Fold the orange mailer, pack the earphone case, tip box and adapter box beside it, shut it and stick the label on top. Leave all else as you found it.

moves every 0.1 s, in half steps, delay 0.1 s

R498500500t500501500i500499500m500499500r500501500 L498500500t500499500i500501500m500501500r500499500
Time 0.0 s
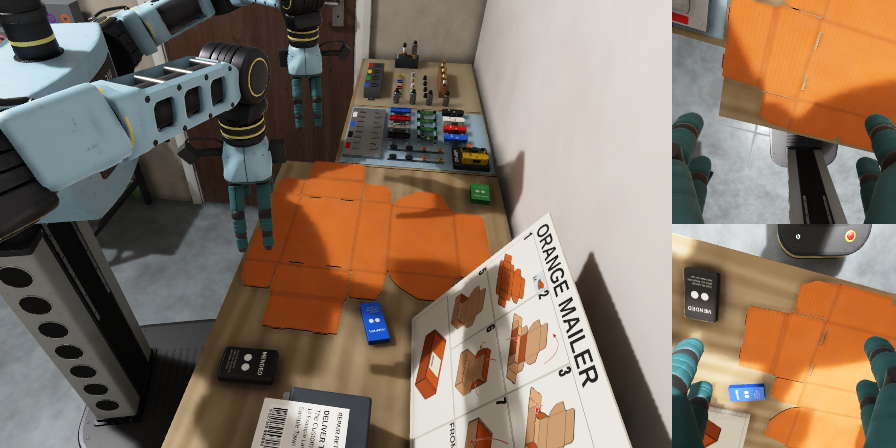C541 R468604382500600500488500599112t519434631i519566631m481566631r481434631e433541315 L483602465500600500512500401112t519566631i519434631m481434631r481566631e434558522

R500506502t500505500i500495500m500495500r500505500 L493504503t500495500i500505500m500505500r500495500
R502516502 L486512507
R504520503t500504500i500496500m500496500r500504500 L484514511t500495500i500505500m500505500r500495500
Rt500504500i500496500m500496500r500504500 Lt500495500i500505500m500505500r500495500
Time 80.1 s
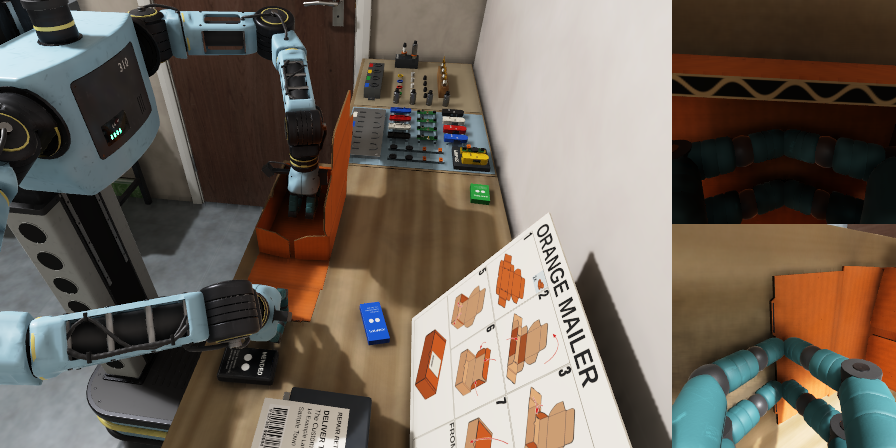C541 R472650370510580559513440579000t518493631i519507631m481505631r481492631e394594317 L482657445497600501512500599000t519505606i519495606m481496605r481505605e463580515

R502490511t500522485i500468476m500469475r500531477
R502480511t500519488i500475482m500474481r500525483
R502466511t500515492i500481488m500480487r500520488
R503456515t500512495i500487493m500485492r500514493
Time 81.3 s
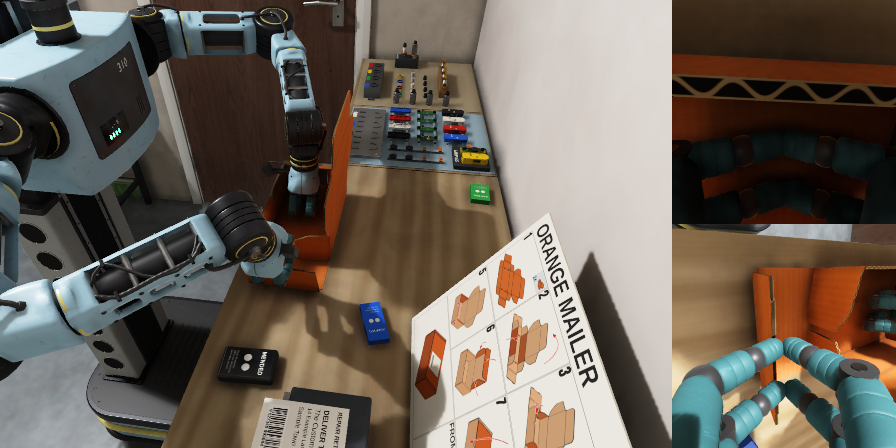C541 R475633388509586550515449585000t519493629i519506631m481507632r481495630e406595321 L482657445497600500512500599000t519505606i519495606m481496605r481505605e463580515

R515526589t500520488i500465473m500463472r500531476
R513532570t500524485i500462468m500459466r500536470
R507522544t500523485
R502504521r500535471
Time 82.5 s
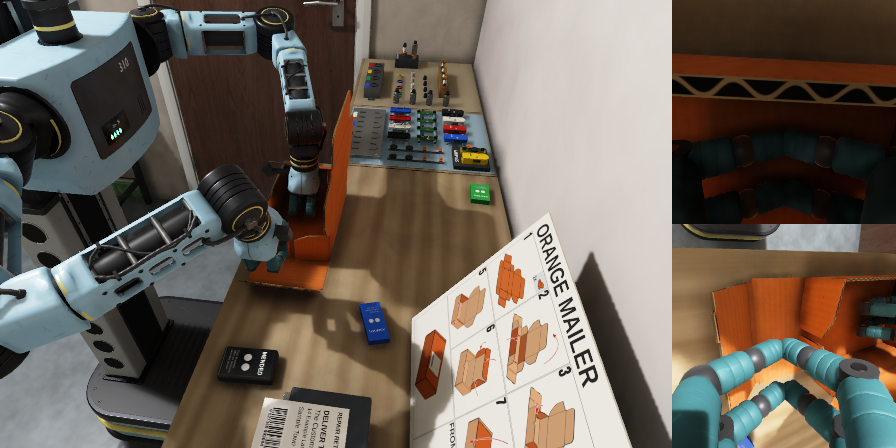C541 R470630383508588547514452587000t519490628i519506629m481507630r481493629e402591318 L482657445497600500512500599000t519505606i519496606m481496605r481505605e463580515

R484522460
R492512480496500501500t500496501i500508501r500493501
Ri500502500m500503500
Rt500501500m500501500
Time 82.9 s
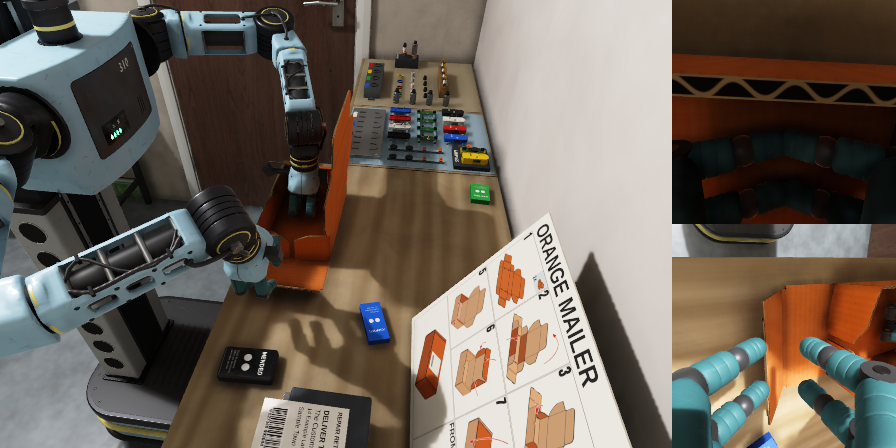C541 R468632378507589545514454588023t519480631i519519631m481520631r481480631e398590317 L482657445497600500512500599000t519505606i519495606m481496605r481505605e463580515

Rm500499500r500501500
R502500502
R502506498506500499500i500499500
R500514492517500497500t500501500
R499520485527500495500m500499500r500501500
R497524483532500494500
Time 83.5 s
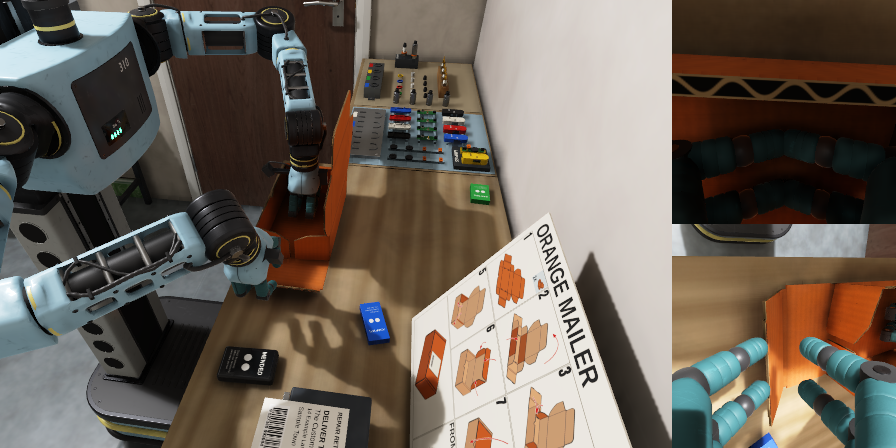C541 R468634377508586550514450585021t519481631i519519631m481519631r481481631e395590316 L482657445497600500512500599000t519505606i519496606m481496605r481505605e463580515

R500528492527500495500
R502536511
R506538522t500505500i500495500m500494500r500504500
R505530524
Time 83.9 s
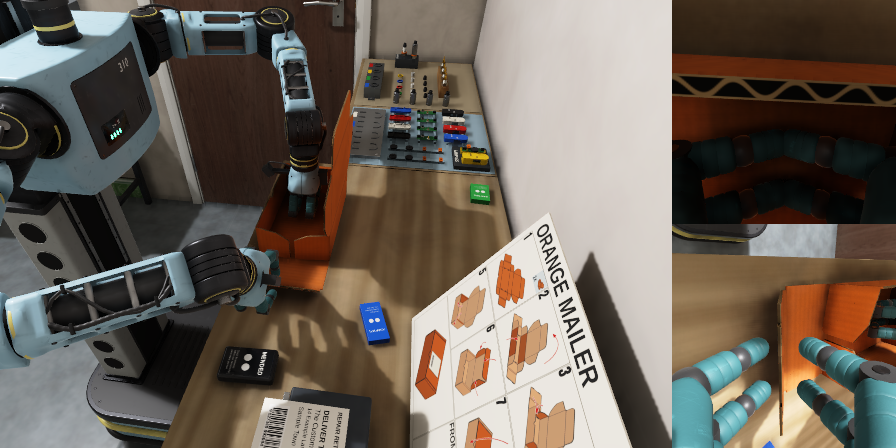C541 R468639376510578561513438577020t519482631i519518631m481518631r481482631e392591316 L482657445497600500512500599000t519505606i519496606m481496605r481505605e463580515

R503518517t500505500i500495500m500494500r500504500
R500508508500502500500t500505500i500495500m500494500r500504500
R501502504t500505500i500495500m500494500r500504500
R501496504498500500500t500505500i500495500m500494500r500504500
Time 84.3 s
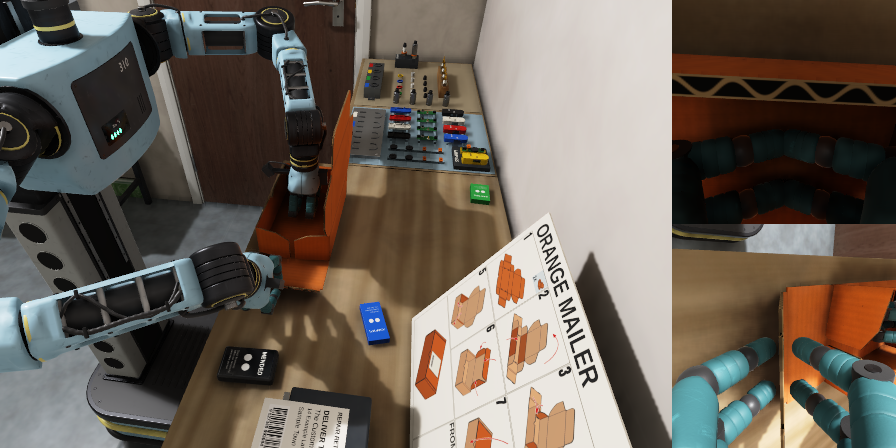C541 R468642379510578562513438577007t519489631i519512631m481511631r481487631e393592316 L482657445497600500512500599000t519505606i519496606m481496605r481505605e463580515

R501490506492500500500t500505500i500495500m500494500r500504500
R502484513483500503500t500499500i500495500m500499499r500504500
R503478515476500505500t500499500i500495500r500504500
R505474517473500505500t500502499i500498499m500496499r500501500
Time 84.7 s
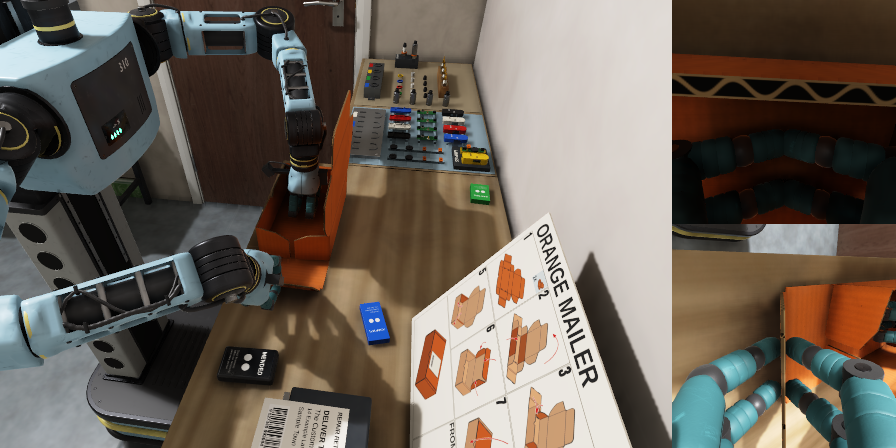C541 R469640380510581557513442580001t519490632i519508632m481508632r481490631e395592317 L482657445497600500512500599000t519505606i519496606m481496605r481505605e463580515

R504470521471500504500t500511496i500488494m500485494r500511495
R505466525471500504500t500518491i500478486m500475486r500523487
R504462529468500506500t500522487i500471480m500469479r500530480
R506458530468500506500t500521488r500529481
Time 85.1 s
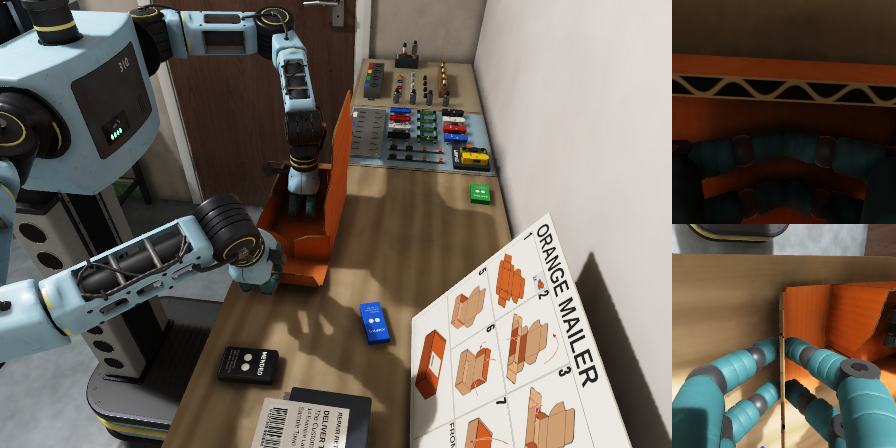C541 R469635382507590543514456589000t519492631i519506631m481505631r481492631e402593319 L482657445497600500512500599000t519505606i519496606m481496605r481505605e463580515

R505458534468500506500r500528482
R507460536468500506500
R508462540468502506500
R508462542468502506500e579486544
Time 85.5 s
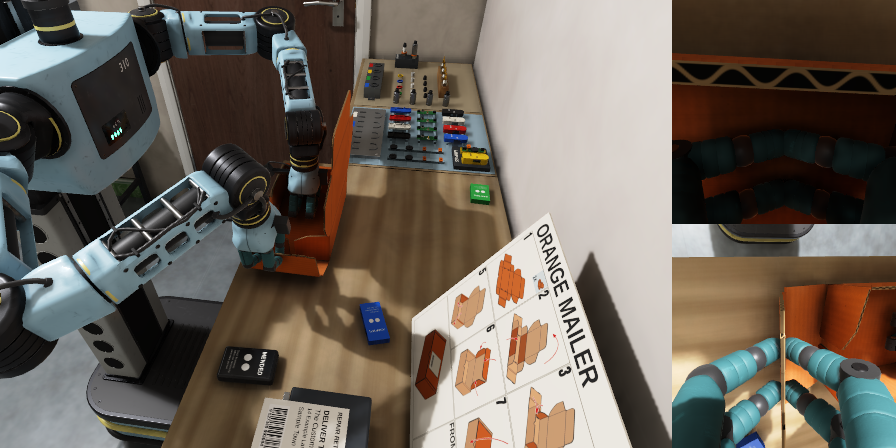C541 R470629387504596526515473595000t519493630i519506631m481505631r481493630e414593324 L482657445497600500512500599000t519505606i519496606m481496605r481505605e463580515

R507466544468500506500e580480551
R507470546468500506500e577476554
R509474549468500506500e576462558
R509476549468500506500e570456559
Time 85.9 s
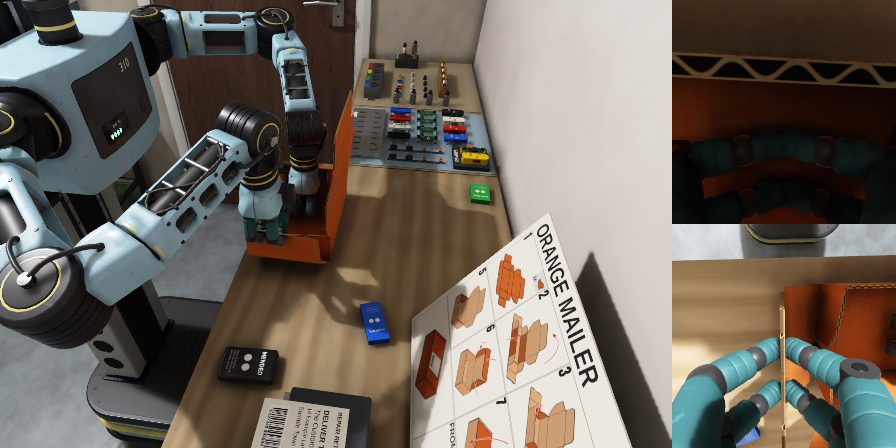C541 R471624394501600508516492598000t519493630i519506631m481505631r481493630e427589333 L482657445497600500512500599000t519505606i519496606m481496605r481505605e463580515

R507480546468500506500e564450560
R506486540468500506500e554448556
R505492534468502506500e548444556
R506496530468502506500e544446558
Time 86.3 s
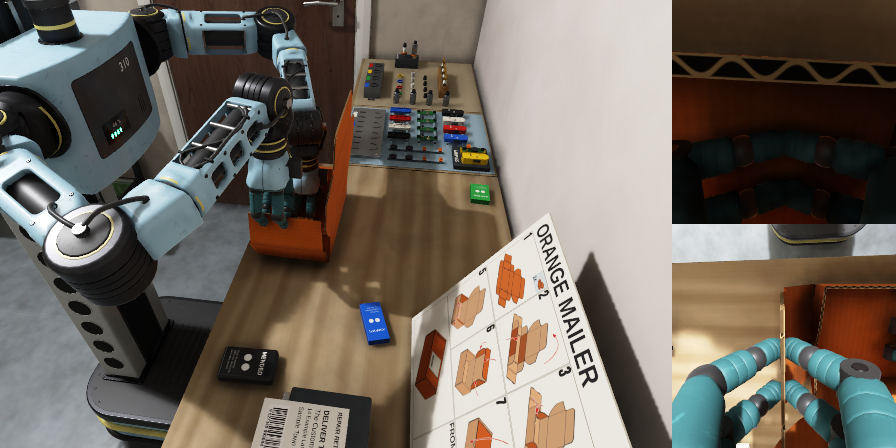C541 R472621401498599490516510598000t519493630i519506631m481505631r481493630e437580343 L482657445498600500512500599000t519505606i519496606m481496605r481505605e463580515

R500498498504500499500e495508495 L500500502500500500500
R498500489e479526471
hold
Lm500517485
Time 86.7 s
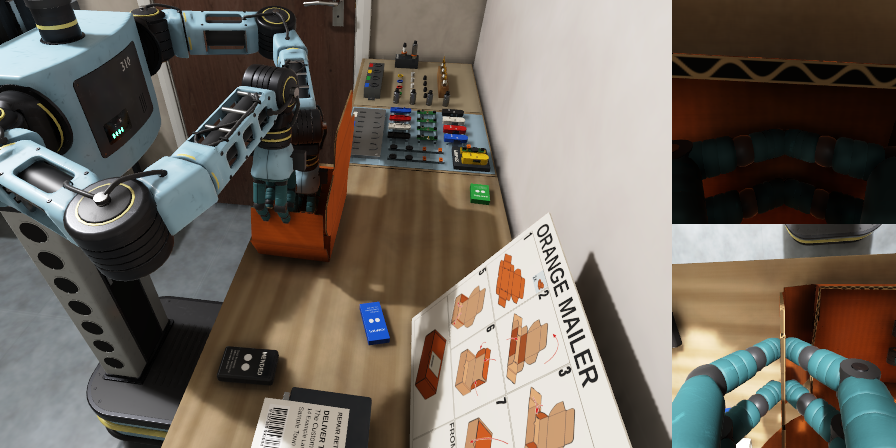C541 R473622401498599488516512598000t519493630i519506631m481505631r481493630e436581342 L482656445498600500512500599000t519505607i519496607m481496606r481505606e463580515

Lr500483485
hold
Lt500489491i500516484m500516485r500484485
Rt500513493i500480488m500479488r500519489 L498506500t500492494i500512489m500512490r500488490
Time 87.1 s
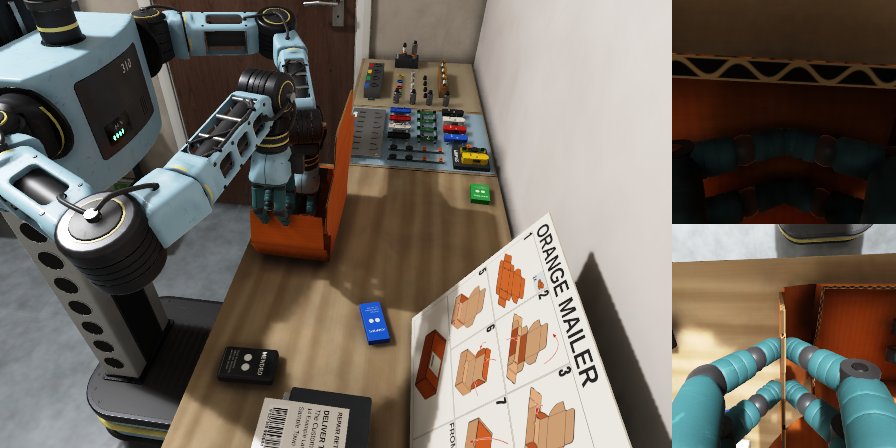C541 R472621401498599490516511598000t519493630i519506631m481505631r481492630e436581342 L482656445498600500512500599000t519505607i519496607m481496606r481505606e463580515

Rt500503499i500495498m500495498r500505498 L498510500t500495496i500508493m500508494r500492494
R498500500t500498500i500502500m500502500r500498500 L498514500t500499499i500503497m500503498r500497498
R498498498498500502500t500497500i500504500m500504500r500497500 L498516502t500497497i500506495m500505496r500494496
R498494491t500494500i500507500m500509500r500494500e496480491 Lt500493494i500512490m500511491r500489491
R496480479508502500500t500490500i500511500m500512499r500490500e479474471 L498514502t500492495m500512491r500488491
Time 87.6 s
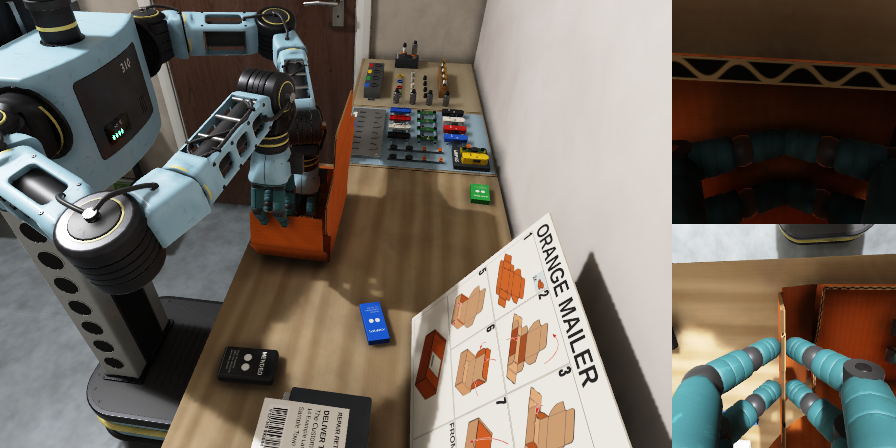C541 R472621400498599489516511598005t519489631i519510631m481510631r481489631e436581342 L482657445498600500512500599000t519506606i519495606m481495605r481506605e463580515

R492472458519502498500t500492500i500509500m500509499r500492500e456482446
R487486424525502497500t500496500i500505500r500496500e423498417 Li500512491m500512492r500488492
R480512394525500499500m500501500
R480538378525500499500t500501500
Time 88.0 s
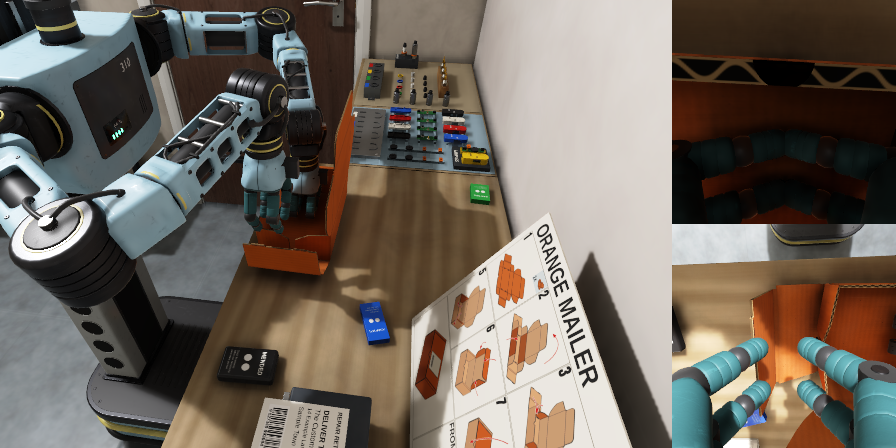C541 R470619390499600501517500599020t519481631i519518631m481518631r481482631e426579330 L482657445498600500512500599000t519505606i519495606m481496605r481505605e463580515

R478552375524500501500 Lt500491495i500513491
R480562378524500501500 Lt500491496
R481560390520500500500
R486540426 Li500513491
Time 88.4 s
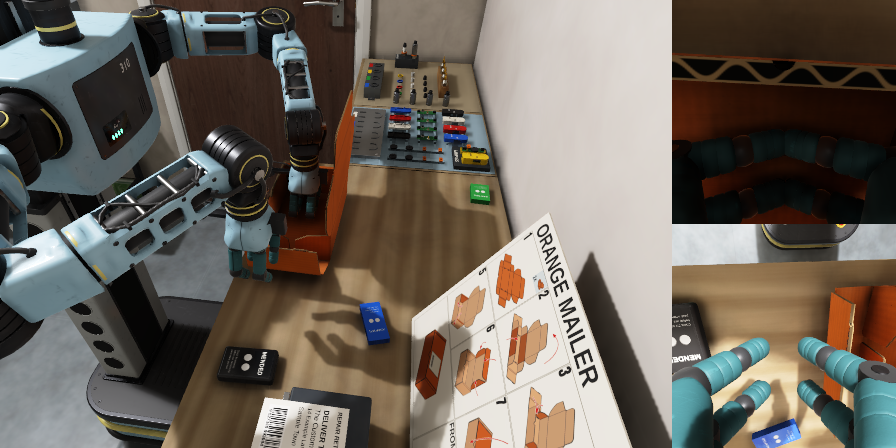C541 R467628370499599515516485598019t519482631i519518631m481518631r481482631e406582318 L482657445498600500512500599000t519505606i519495606m481496605r481505605e463580515

R493520464
hold
hold
hold
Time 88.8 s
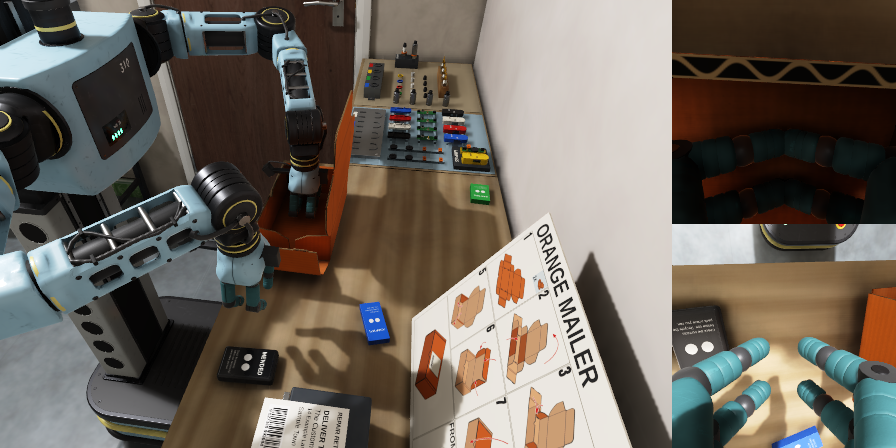C541 R466631366499598517517483597019t519482631i519518631m481518631r481482631e401582317 L482657445498600500512500599000t519505606i519495606m481496606r481505606e463580515

Rt500499500i500501500m500501500
Rt500490503i500510503m500509503r500491503
Rt500474504i500526504m500526504r500474504
Rt500465502i500540502m500540502r500460502
Rt500466498i500539498m500539498r500461498
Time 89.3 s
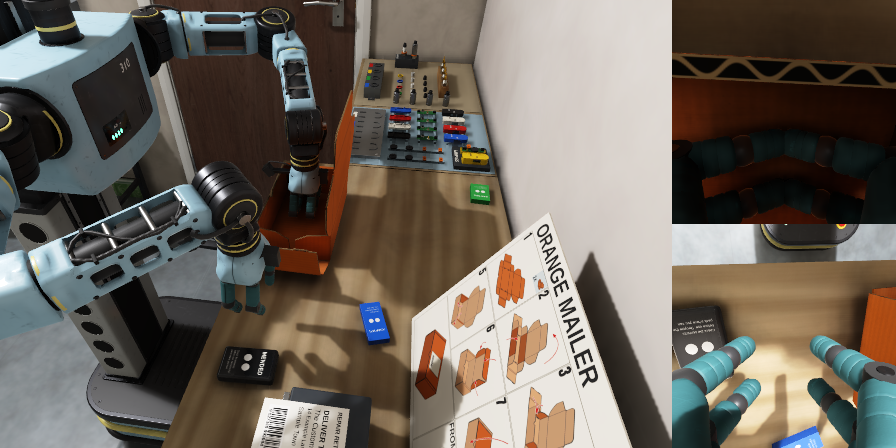C541 R466631366499599517517483597064t519459635i519539635m481539635r481461635e401582317 L482657445498600500512500599000t519505606i519495606m481496606r481505606e463580515

Rt500475496i500527496m500527496r500473496
Lt500492495i500512491r500488492
Lt500493495m500511492r500489492
Ri500502499 Lt500494495i500511491m500510492
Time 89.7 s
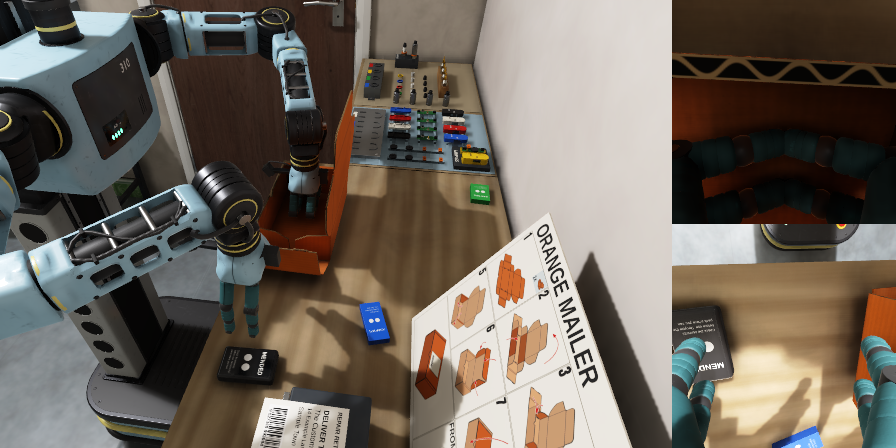C541 R466631366499599517517483597112t519434631i519565632m481565632r481434632e401582317 L482657445498600500512500599000t519505606i519495606m481496606r481505605e463580515

R501504504502500500500t500505500i500496499m500496499r500504499 Lm500511492
R503516517506502499500t500505500 Lt500493495i500512491
R504528529510502500500t500505500r500504500
R507534536511502498500t500504500i500496500m500496500r500505500 Lr500488492
R507534536513502498500t500504500i500495500m500495500r500505500 Lm500512492
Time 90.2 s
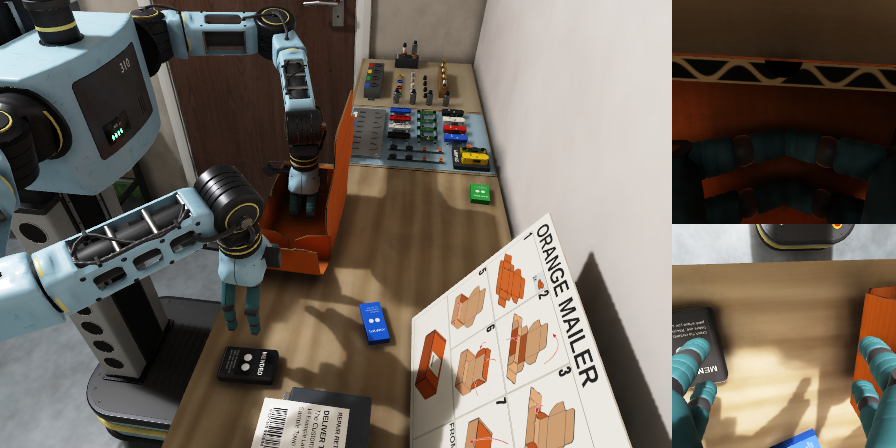C541 R467634368499598521517480596105t519440631i519561631m481561631r481439631e402584317 L482657445498600500512500599000t519505606i519496606m481496605r481505605e463580515

R505528534515502497500t500504500i500495500m500495500r500505500 Lt500492495
R505520536517500497500t500504500i500496500m500495500r500504500 Li500513491
R505512536517500497500t500504500i500496500m500495500r500505500
R507506538517500495500t500504500i500496500m500495500
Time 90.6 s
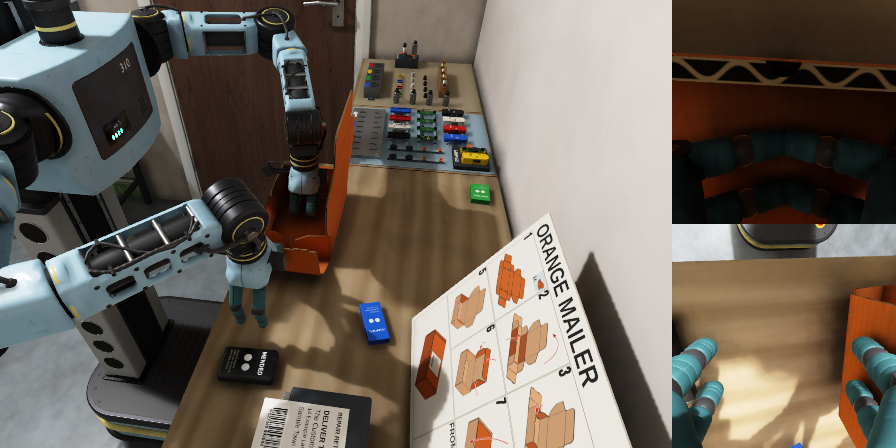C541 R468638374501596529518472594094t519445631i519555631m481555631r481444631e403586318 L482657445498600500512500599000t519505606i519496606m481496605r481505605e463580515

R506500540519502496500t500504500i500496500m500495500r500504500
R506498540521502496500t500504500i500496500m500495500r500505500
R506498540523500496500t500504500i500496500m500495500
R506498540525500497500t500504500i500496500m500495500r500505500
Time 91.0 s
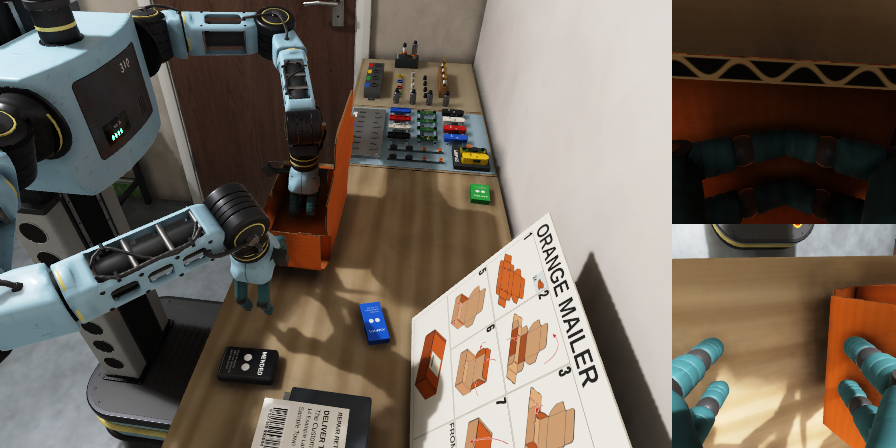C541 R469638381503592539517461590083t519450631i519549631m481549631r481449631e403587318 L482657445498600500512500599000t519505606i519496606m481496605r481505605e463580515

R506496540525500495500t500504500i500496500m500495499r500505500
R506496540523502496500t500504500i500496499m500495496r500505500
R505498544521502496500t500504497i500496496m500495492r500505497
R507500548519502498500t500504496i500495493m500495491r500505495
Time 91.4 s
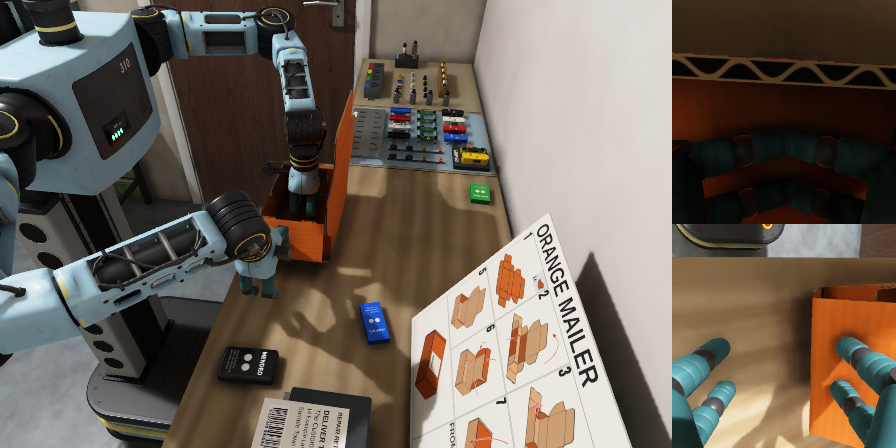C541 R470637387505586551517448584072t519455631i519544631m481543629r481455631e403589318 L482657445498600500512500599000t519505606i519496606m481496605r481505605e463580515

R507500555517500497500t500505491i500496491m500495492r500505491
R509502559513500496500t500505491i500496491m500494492r500505491
R510504561511500498500t500505492i500496493m500494494r500505492
R510506561t500506493i500495493m500494494r500506493
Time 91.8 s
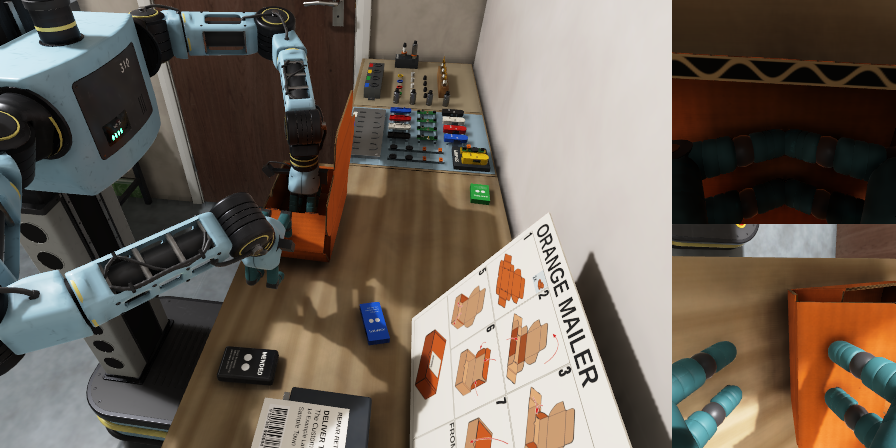C541 R471637396507580559516441579058t519462622i519536621m481536619r481462622e406592320 L482657445498600500512500599000t519505606i519496606m481496605r481505605e463580515

R511508559504500499500t500507494i500494494m500493494r500506494
R509510559t500507494i500494494r500507494
R509510555498500500500t500506495i500495495m500496496r500506494
R508510551494500501500t500504496i500496496m500497497r500505495
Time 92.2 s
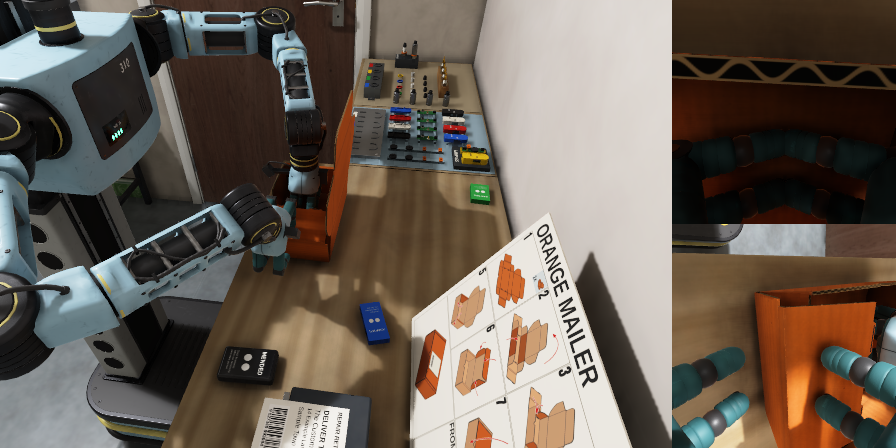C541 R473639406507579561516438577043t519470614i519529614m481528612r481469615e412594323 L482657445498600500512500599000t519505606i519496606m481496605r481505605e463580515

R508514540485500503500t500503497m500501500
R506520532475500503500t500503497i500497497r500503497e551494531
R504528519464498505500t500503498i500497498m500502502r500503498
R502532511458498506500t500504499i500497498r500503498
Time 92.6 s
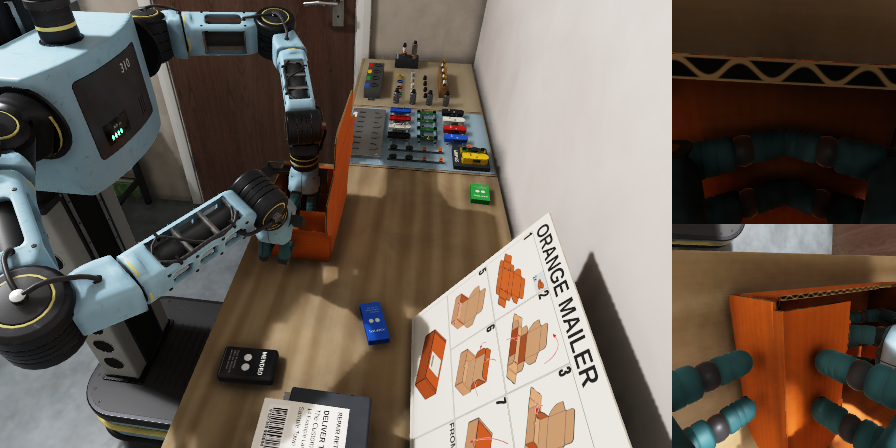C541 R474641412506584554516446583035t519475610i519526610m481526611r481474610e419594328 L482657445498600500512500599000t519505606i519496606m481496605r481505605e463580515

R500534502453498509500t500505499i500496499r500504499
R498534498453498509500t500505500i500501500r500504499
R499532496456500507500t500499500r500505500
R499530494460500506500r500505500
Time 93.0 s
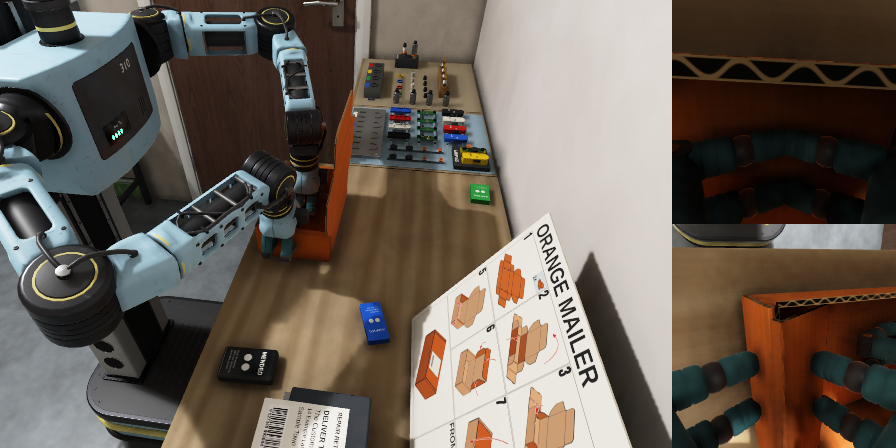C541 R474647412501595531517469594028t519480609i519524609m481528612r481478609e428593335 L482657445498600500512500599000t519505606i519496606m481496605r481505605e463580515

R499528494466500505500r500505500
R498524491473498505500t500504498i500495498m500495498r500504498
R498520491479498502500t500509495i500488494m500487494r500508494
R498516491484500501500t500512493i500483490m500481490r500513490
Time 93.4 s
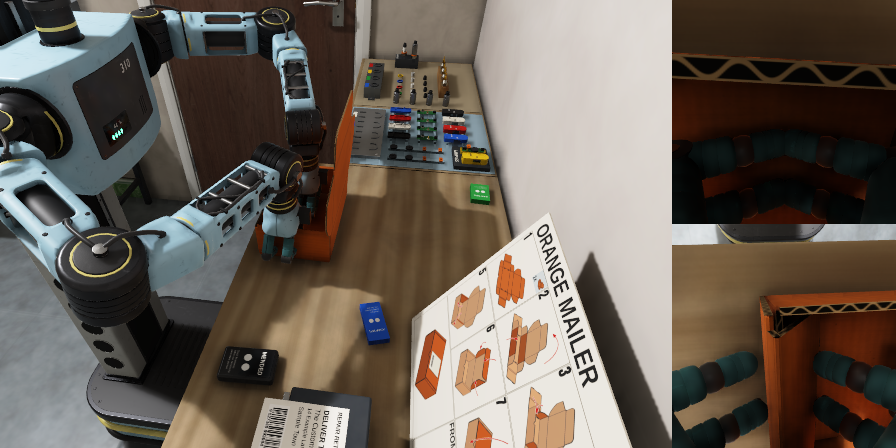C541 R474651410498599513517488598028t519479608i519523608m481526611r481483608e433593340 L482657445498600500512500599000t519505606i519496606m481496605r481505605e463580515

R498512489487500502500
R498510489t500506496i500489493m500488493r500509494
R497508493i500492495m500492495r500506497
R498508498r500504499
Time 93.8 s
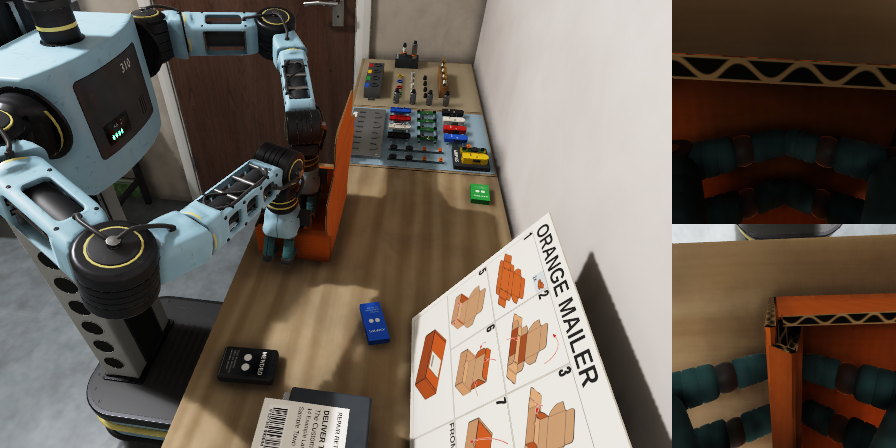C541 R474653409497600506518495598012t519487606i519515605m481517608r481489603e434593342 L482657445498600500512500599000t519505606i519496606m481496606r481505605e463580515

R498508498t500502497i500493496
Rr500503500
hold
Ri500494497m500494497r500503501
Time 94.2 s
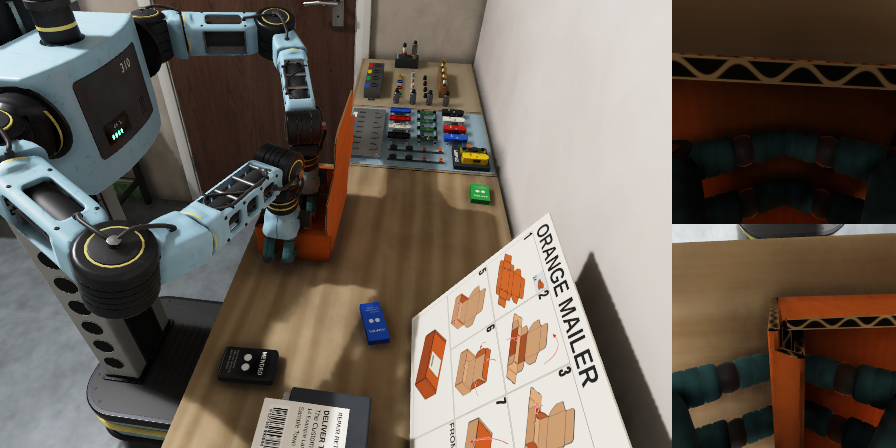C541 R474654409497600506518495598010t519488606i519514604m481516607r481490602e434593342 L482657445498600500512500599000t519505606i519496606m481496606r481505605e463580515

Rr500502501
hold
R498506498500498500500i500495498m500496497r500501502
R498508498493498503500t500500498i500498499m500499499r500498504
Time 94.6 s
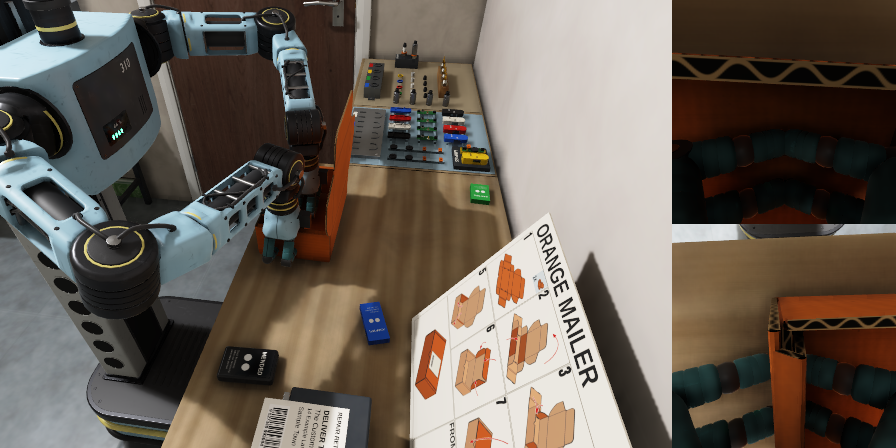C541 R474654409497600506518495598010t519488606i519514604m481515607r481490602e434593342 L482657445498600500512500599000t519505606i519496606m481496606r481505605e463580515

R500510498483498503500t500499499i500500501m500501500r500496505
R498512498476498505500t500498499i500501501m500502501
R499512494475498505500i500503502m500504502
R499508496481498504500t500504500i500496501m500499499r500506499
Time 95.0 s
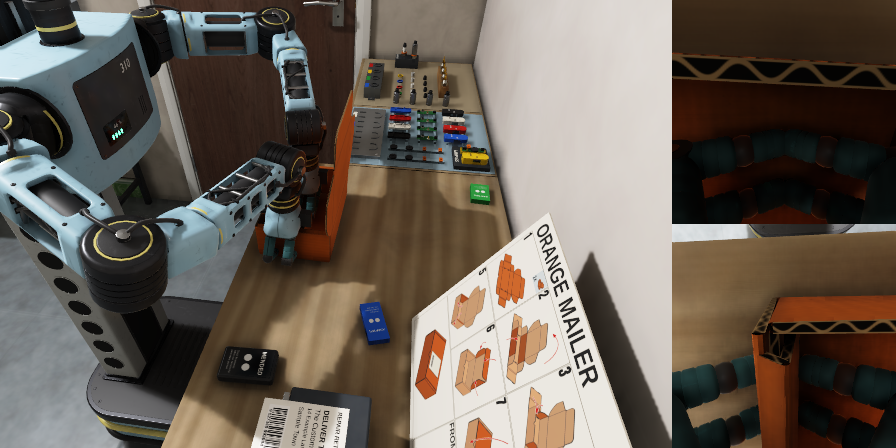C541 R474655408496600496517505598013t519485606i519515604m481517607r481486606e437592346 L482657445498600500512500599000t519505606i519496606m481496606r481505605e463580515

R499506496m500499498r500506498
hold
Rt500501500m500500499r500503499
R498504498500500500500i500497500r500502499
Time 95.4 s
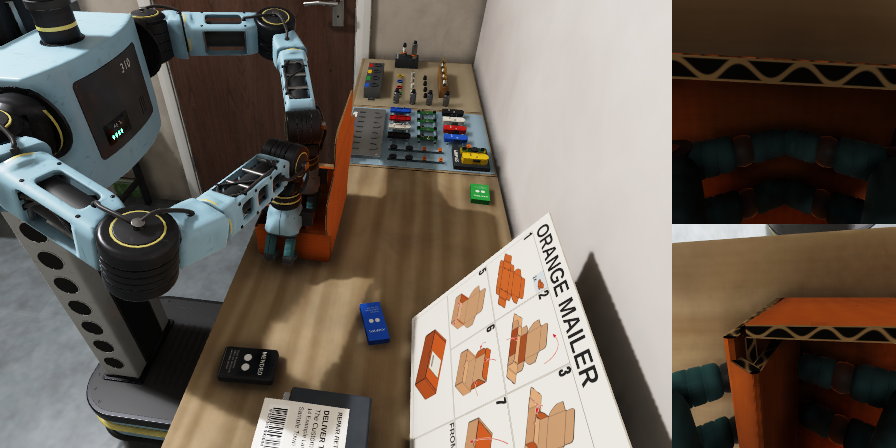C541 R473655408494599489517511598009t519489607i519514605m481517606r481489606e438592348 L482657445498600500512500599000t519505606i519496606m481496606r481505605e463580515

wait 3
R498502500t500502499i500494498m500497498r500505497
Rt500505496i500491495m500493495r500508494
Rt500505497i500491495r500508494
R500508500m500495497
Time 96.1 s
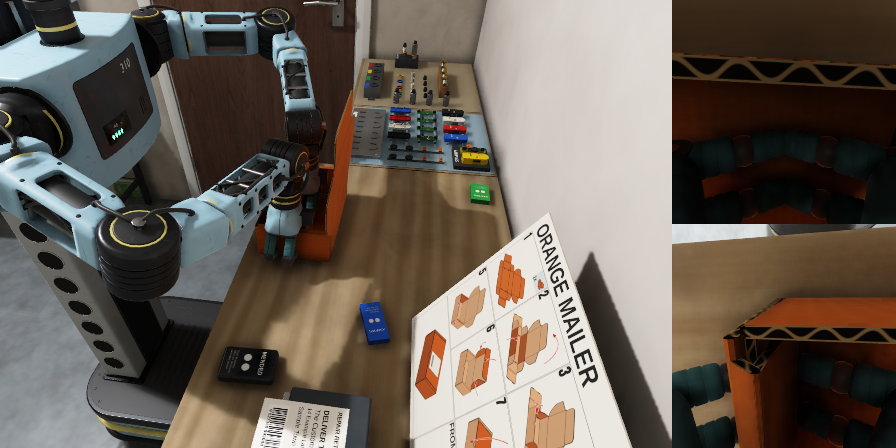C541 R473655408494599489517512598006t519490606i519513605m481514604r481491606e438592348 L482657445498600500512500599000t519505606i519496606m481496605r481505605e463580515

R500512500m500497499r500507495
R500516500m500498499
R500518500
R500520500
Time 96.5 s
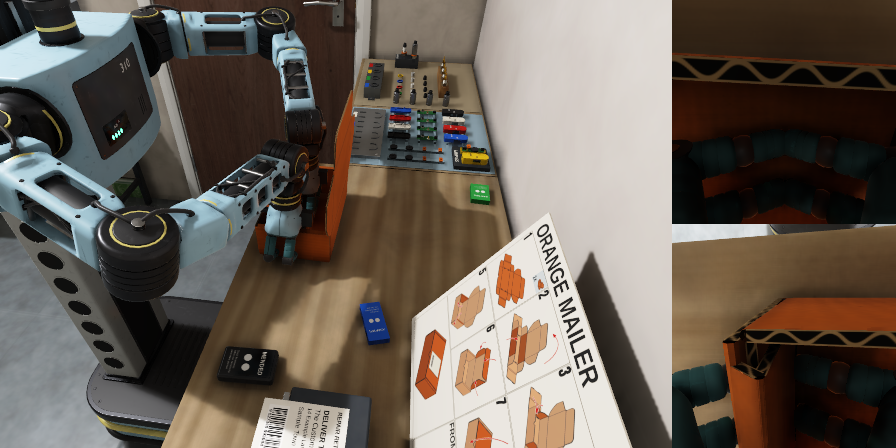C541 R473656408495599489517512598004t519491605i519511604m481513604r481491605e438592348 L482657445498600500512500599000t519505606i519496606m481496606r481505605e463580515

Ri500494497m500498498
hold
hold
R498506500t500501500i500496499m500500501r500504498
R498494500504500501500t500500501i500498500m500502502r500503499
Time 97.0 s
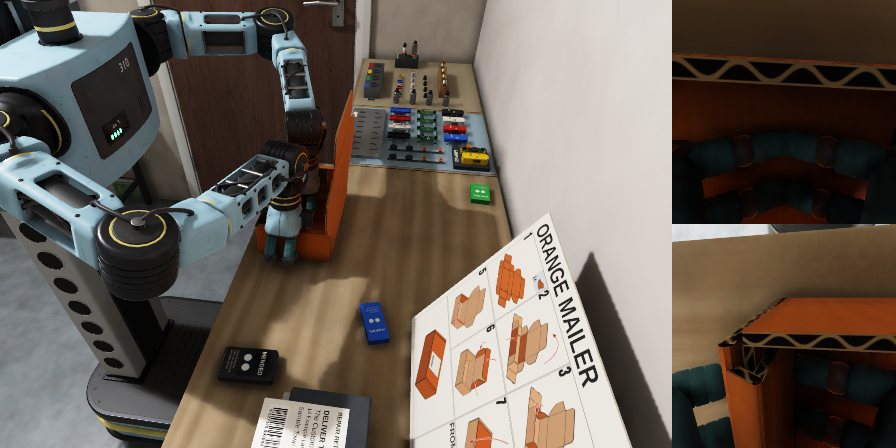C541 R473656407495599488517512598004t519491605i519511604m481513604r481491605e438592348 L482657445498600500512500599000t519505606i519496606m481496606r481505605e463580515

R500490500508500500500t500499501i500499501m500503502r500501500
R500490500513500498500i500499500m500503501
R498494500513500498500i500499499m500503501r500501499
R498498498511500498500i500499499m500503501r500501499
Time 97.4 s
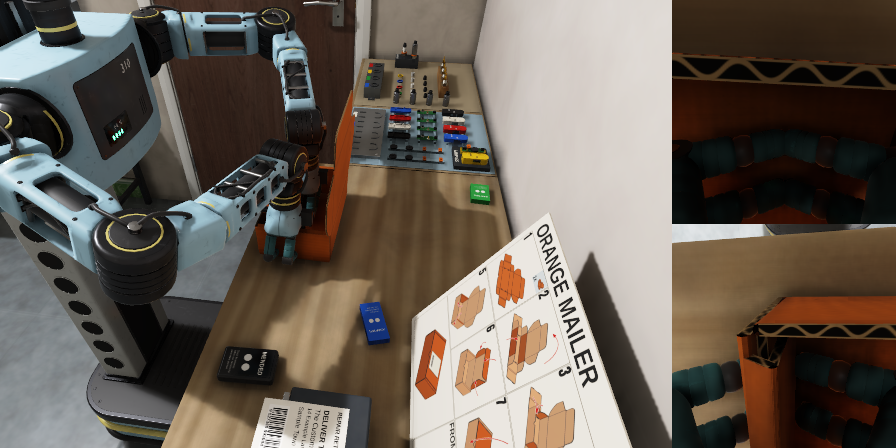C541 R473655408495600493517507598008t519489606i519513607m481516606r481490607e437592346 L482657445498600500512500599000t519505606i519496606m481496606r481505605e463580515

R498504498t500499500i500499499r500500499
R498508498t500501501i500496499m500500501r500502500
R498508498502498500500i500496499
hold
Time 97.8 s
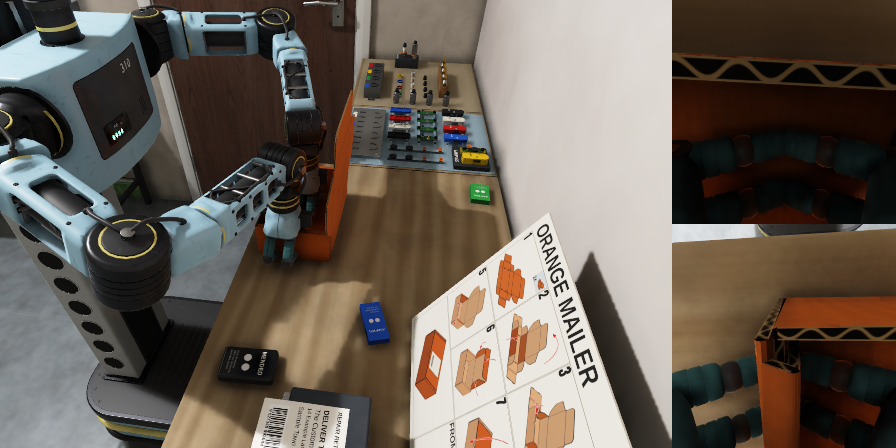C541 R473655408496600496517505598007t519490607i519513607m481517607r481491606e436593345 L482657445498600500512500599000t519505606i519496606m481496606r481505605e463580515

Rr500501500
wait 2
R500502498498500502500t500502498i500495497m500497498r500504498
R500502498494500501500t500505496i500490494m500492495r500508495e507494507
Rt500506496i500489493m500491494r500509494e507494507
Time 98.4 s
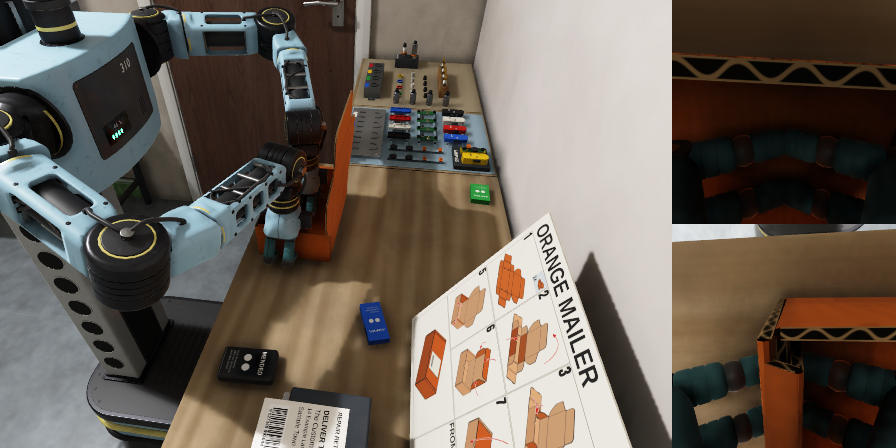C541 R473655407495600495517506598005t519491606i519513607m481514605r481492606e436593345 L482657445498600500512500599000t519505606i519496606m481496606r481505605e463580515

Rm500494496
R498508500t500504498
R498514500
R498518500
R498520498m500495497
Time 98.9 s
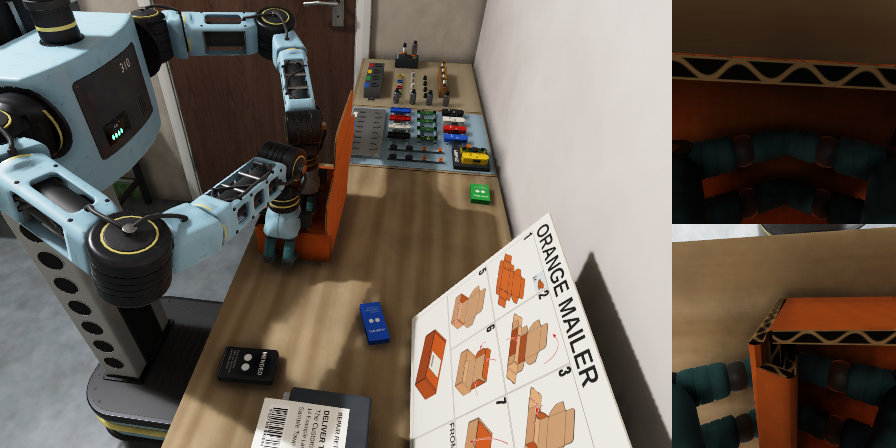C541 R473655407496600494517507598003t519492606i519512606m481513605r481493606e437592346 L482657445498600500512500599000t519505606i519496606m481496606r481505605e463580515

R498520498
Rt500504497
hold
R498520498
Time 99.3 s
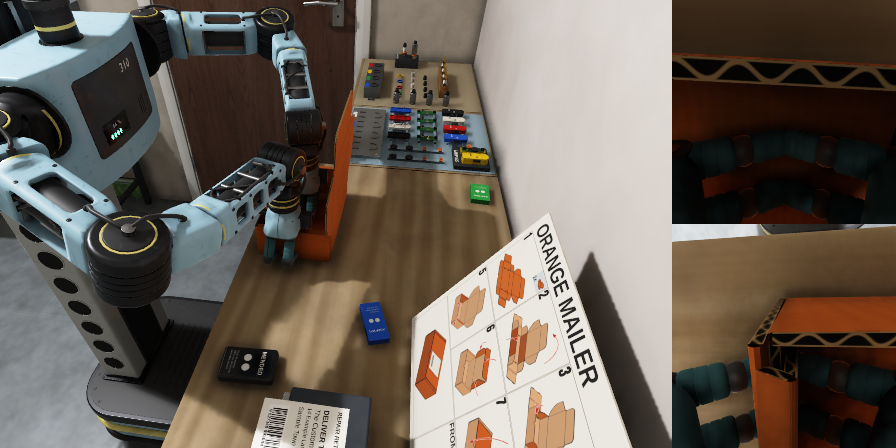C541 R473656407496600494518506598003t519493606i519512606m481513605r481493606e437592346 L482657445498600500512500599000t519505606i519496606m481496606r481505605e463580515

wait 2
R498520498497498504500t500502499i500492496m500497499r500505497
Rt500501500i500494498m500499500r500503498
Rt500500501i500495498m500500501r500502499
Ri500496499m500501501r500501500
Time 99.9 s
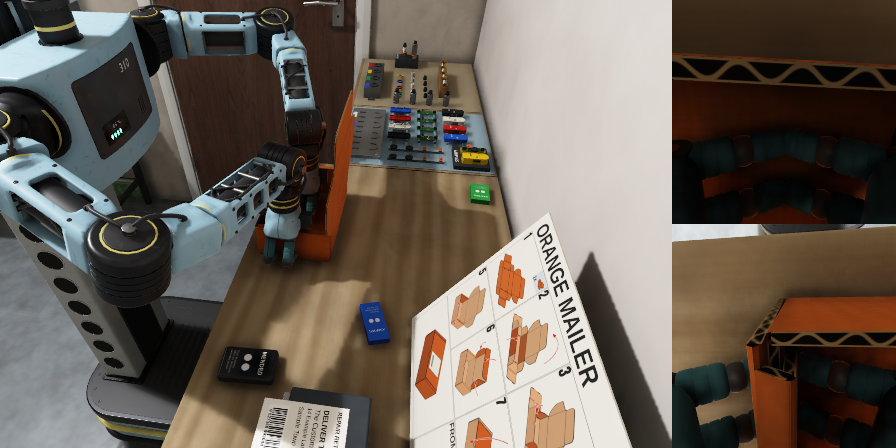C541 R473656407496600494517507598004t519492606i519512606m481513605r481493606e437592346 L482657445498600500512500599000t519505606i519496606m481496606r481505605e463580515

R498522498t500500501i500497499m500502501
Rr500501500
R498520498t500499501i500498500
Rm500501501r500500501
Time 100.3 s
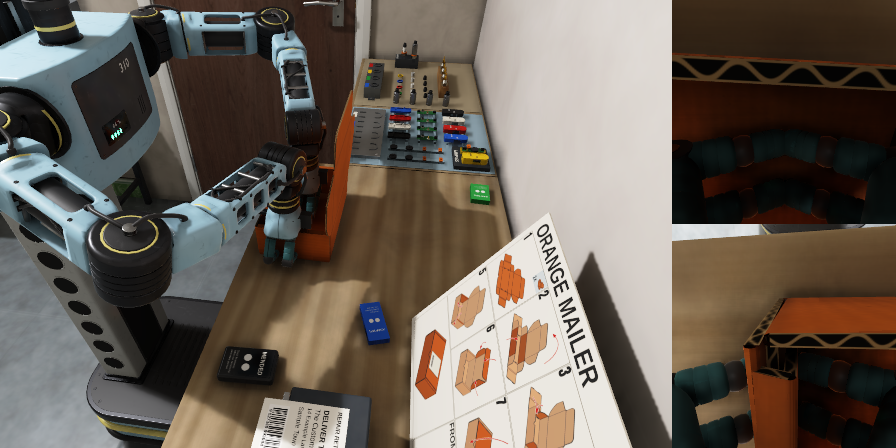C541 R473656407496600494517507598005t519491607i519513606m481515606r481492606e437593346 L482657445498600500512500599000t519505606i519496606m481496606r481505605e463580515

hold
Rm500501501
hold
hold
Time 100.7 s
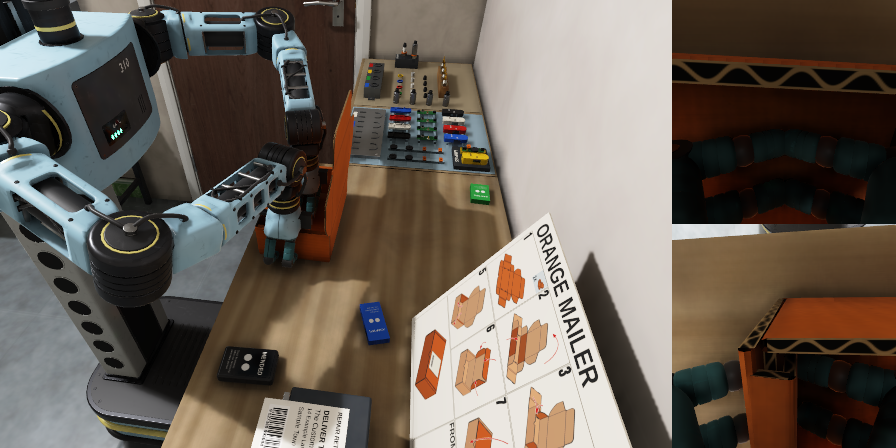C541 R473656407496600493517507598006t519490608i519513606m481515606r481491607e437593346 L482657445498600500512500599000t519505606i519496606m481496606r481505605e463580515

hold
R498518498t500501499i500497499r500502499
R498520498m500500501r500501499
R498520500502500502500t500501500i500499500m500500501r500501500
R500520502t500499500i500501500m500501500r500499500
R500516502504500503500t500496500i500504500m500504500r500497500
R500512502t500494500i500505500m500506500r500495500
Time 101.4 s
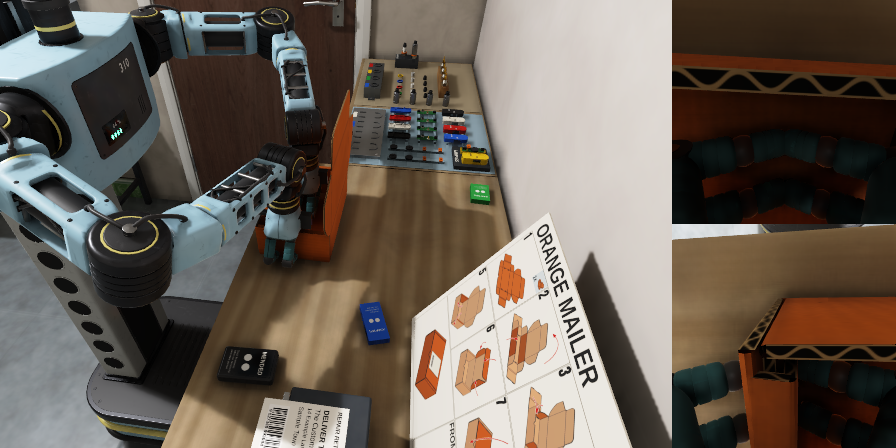C541 R474656408496600494517506598007t519490607i519513606m481515606r481491607e437593346 L482657445498600500512500599000t519505606i519496606m481496606r481505605e463580515

R499494504505498503500
R499472504506500501500i500501500
R499440504508500502500t500497501i500500501m500501501r500496501
R500412502508500500500i500500502m500498502r500496502
